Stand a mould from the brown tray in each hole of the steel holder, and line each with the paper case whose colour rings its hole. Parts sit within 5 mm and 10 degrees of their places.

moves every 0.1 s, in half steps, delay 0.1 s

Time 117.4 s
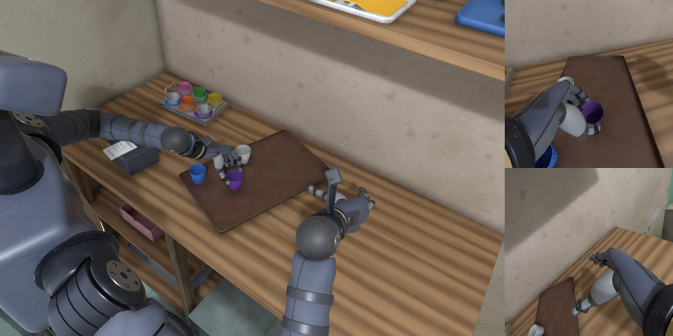C546 R554650379490547588599514504096t515488623i521606624m504606625r487607622l472604602e514664268 L496701440544585470442501418031t515485625i515423626m506456573r490460565l478461558e388675467

L486444537500486500500
L475444565500478500500
L467458588500472500500
L463472597498468499500
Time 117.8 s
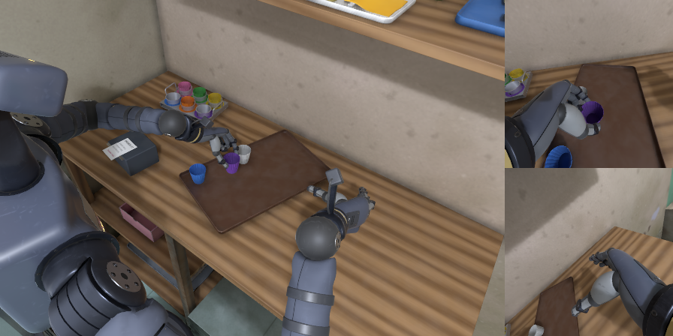C546 R554650379490547588599514504096t515488623i521606624m504606625r487607622l472604602e514664268 L490689456549585478458501409031t515485625i515423626m506456573r490460565l478461558e384669471

L462484601500468500500e459472512
L462490601499468502500e462474511
L462494601500466500500e466480506
L462498601500466500500e471484504
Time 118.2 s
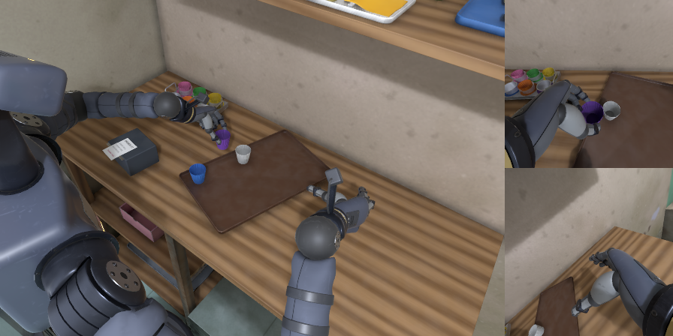C546 R554650379490547588599514504096t515488623i521606624m504606625r487607622l472604602e514664268 L483687476552585489479500402031t515485625i515423626m506456573r490460565l478461558e375664473

L462500601500466500500e475486503
L462502601500466500500e481488504
L464500602502464501500e486490503
L464498602502466501500
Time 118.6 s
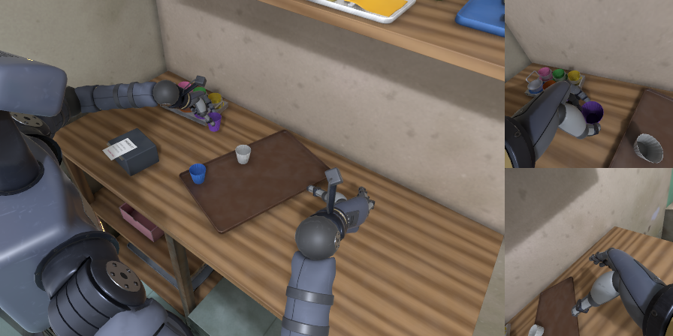C546 R554650379490547588599514504096t515488623i521606624m504606625r487607622l472604602e514664268 L475687499553585502505500400031t515485625i515423626m506456573r490460565l478461558e371661474

L462498601500466500500
L463500597500466500500
L469500587500470500500
L474500574500476500500
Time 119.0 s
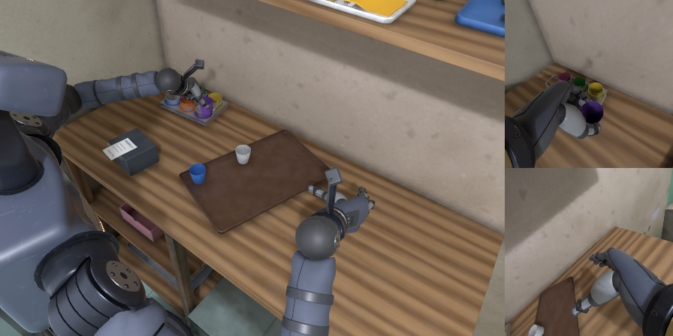C546 R554650379490547588599514504096t515488623i521606624m504606625r487607622l472604602e514664268 L466687522551585516531499405031t515485625i515423626m506456573r490460565l478461558e371660474

L480500552502482501500
L488500532502488501500
L495500513
L499498504500498500500
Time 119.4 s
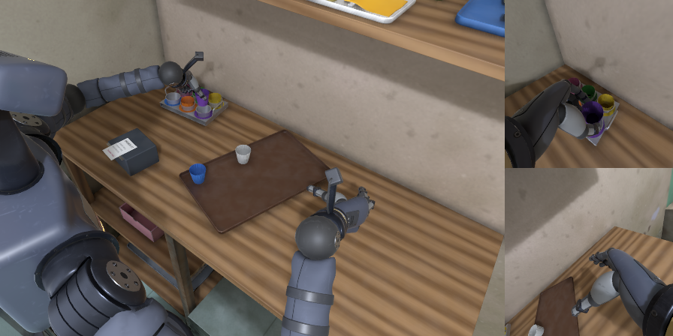C546 R554650379490547588599514504096t515488623i521606624m504606625r487607622l472604602e514664268 L464687529549585520538500407031t515485625i515423626m506456573r490460565l478461558e373660474

hold
hold
L501524498e498502499
L501548496502500501500e497508497
